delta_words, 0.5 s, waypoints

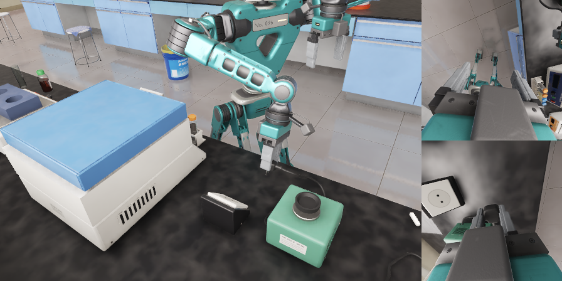R 130 540 641, -15 97 -18, 57 23 79, 34. L 319 336 861, 0 100 0, -90 0 -43, 94. Camera 1457, -4 58 81, 100 6 0

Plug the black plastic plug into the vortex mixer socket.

R left 33 up 7 near 23 tipnear 3 ccw 31 tipleft 14 close 34 L right 0
